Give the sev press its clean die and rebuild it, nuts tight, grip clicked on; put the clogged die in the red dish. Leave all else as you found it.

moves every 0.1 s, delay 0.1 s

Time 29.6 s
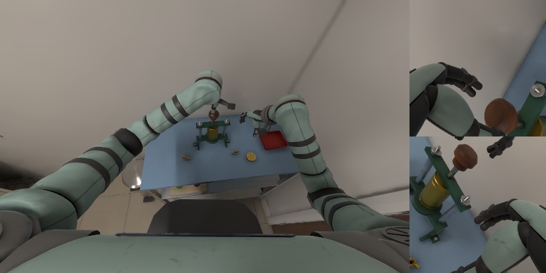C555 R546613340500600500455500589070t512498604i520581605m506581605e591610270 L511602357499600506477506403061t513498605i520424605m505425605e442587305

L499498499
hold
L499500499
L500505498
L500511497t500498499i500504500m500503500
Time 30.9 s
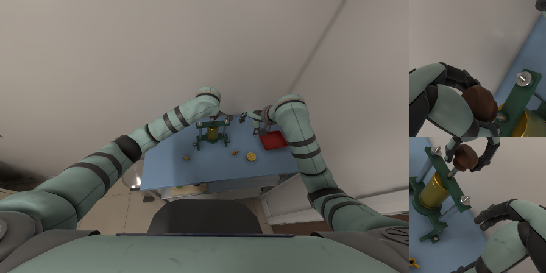C555 R546613340500600500455500589070t512498604i520581605m506581605e591610270 L511614357499600506477506403040t513488604i520436605m505435605e440592302

Lt500496500i500504500m500504500
Lt500496500i500504500m500504500
Lt500496500i500502500m500504500
Lt500501500i500499500m500504500
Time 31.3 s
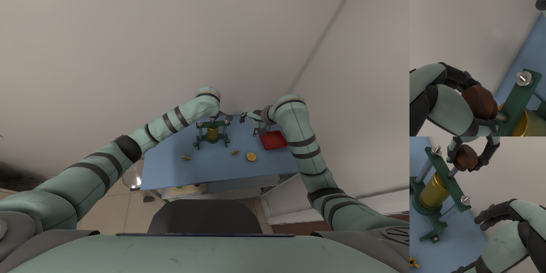C555 R546613340500600500455500589070t512498604i520581605m506581605e591610270 L511614357499600506477506403032t513484604i520440605m505440605e440592302

Lm500504500
Lt500496500i500503500m500501500
L499497499t501489498i499505499m500502499
L499491499t500493499i500503499m500500499
L499482499t500494499m500502499
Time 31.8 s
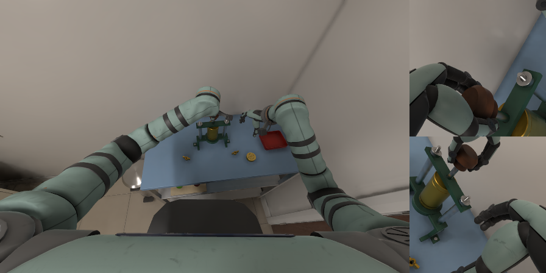C555 R546613340500600500455500589070t512498604i520581605m506581605e591610270 L511613357499600506477506403029t513482604i520441605m505442605e440592302

L500474498t500494499i500504500m500504499
L500470498t500492499
L499473499t501491498i499505499m500505498
L499479499t501490498i499506498
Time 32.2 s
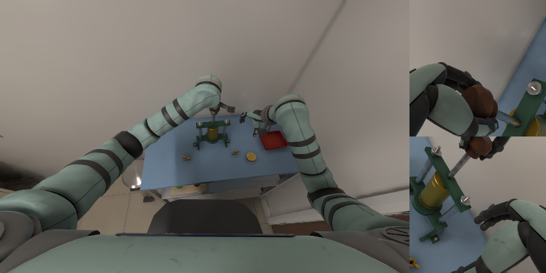C555 R546613340500600500455500589070t512498604i520581605m506581605e591610270 L511603357499600506477506403028t513482604i521441605m505442605e442589303

L499480499t501489498m500505498e501489507
L499480498t501490498i499506499e498485509
L499474498e500483509
L500470498e500479510
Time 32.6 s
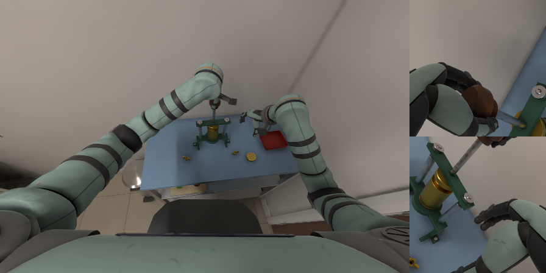C555 R546613340500600500455500589070t512498604i520581605m506581605e591610270 L511596357499600506477506403028t513482604i520441605m505442605e442585306

L500466498e501479510
L499467498e504483508
L499472498e504486506
L499477499
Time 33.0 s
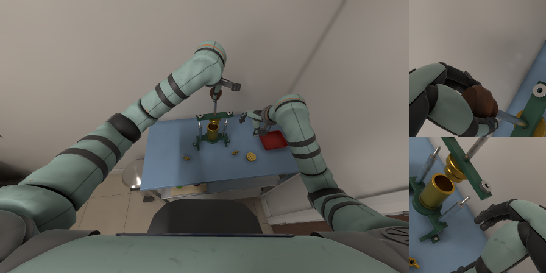C555 R546613340500600500455500589070t512498604i520581605m506581605e591610270 L511584357499600506477506403028t513482604i520441605m505442605e443577310

L498485499
hold
L499496498
hold
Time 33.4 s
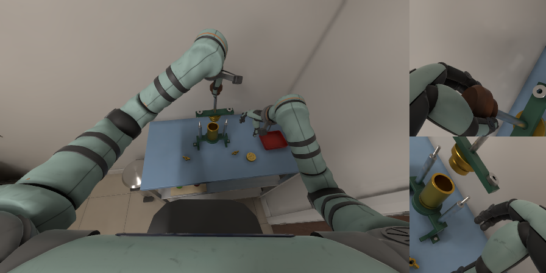C555 R546613340500600500455500589070t512498604i520581605m506581605e591610270 L511580357499600506477506403028t513482604i520441605m505442605e444574311

hold
hold
hold
L498496498
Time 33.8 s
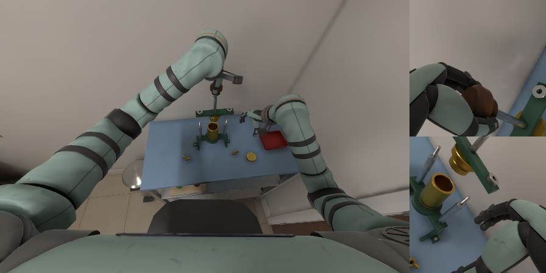C555 R546613340500600500455500589070t512498604i520581605m506581605e591610270 L511580357499600506477506403028t513482604i520441605m505442605e444574311

L497496498
L494496497
R498498499 L490495497
R491498503500502500500 L484495496501501501500
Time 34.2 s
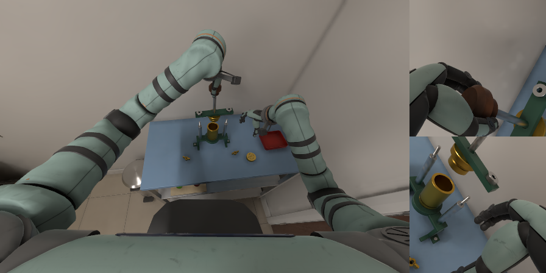C555 R546613340500600500455500589070t512498604i520581605m506581605e591610270 L509580357499600506477506403028t513482604i520441605m505442605e443574311

R482498507500503500500 L478496495
R472499512500505499500 L469497495501500501500
R466499517500507499500 L461496494
R462498518501507500500 L456496493501500502500
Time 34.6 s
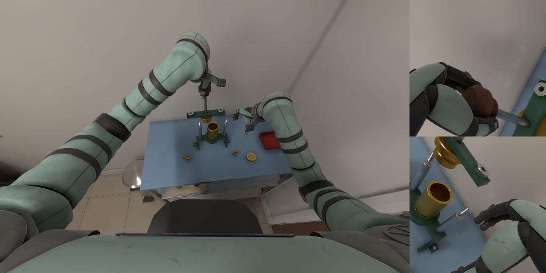C555 R537613345500600499461501592070t512498604i520581605m506581605e586610275 L498580355498600508477507403028t513482604i520441605m505442605e435576310

R462498518501507500500 L455496492
R463500518501507500500 L458495492501499502500
R464503517501507500500 L462495493501499502500
R467515512501505501500e481494511 L470496494501500502500e478506489
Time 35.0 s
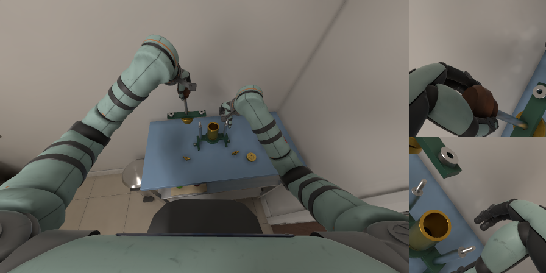C555 R521614353501600499471501596070t512498604i520581605m506581605e573608284 L480580353495599510477509403028t513482604i520441605m505442605e420579305

R473527507501503501500t500504500i500496500m500497500e494495506 L478496495e485506490
R484532503t500506500i500494500m500495500 L486496496e489502494
R493531500t500506500i500494500m500495500 L492496497500500501500e492500497
R498526498t500506500i500494500m500495500 L497496498t499490498e497500499
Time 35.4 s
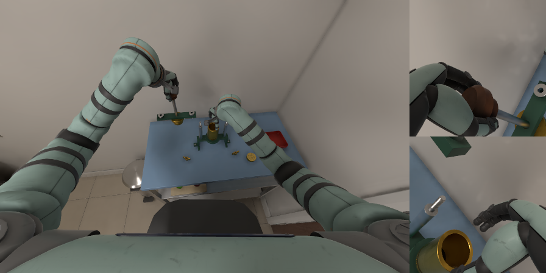C555 R511626357501600500475500597062t513502604i520577605m506577605e568606287 L471580352494599511477509403028t513482604i520441605m505442605e412581301

R501520498t500506500i500494500m500495500 Le499500500
R502510499t500502500i500494500m500495500 L500495498
Rt500501500i500498500m500495500
Ri499500500m500495500
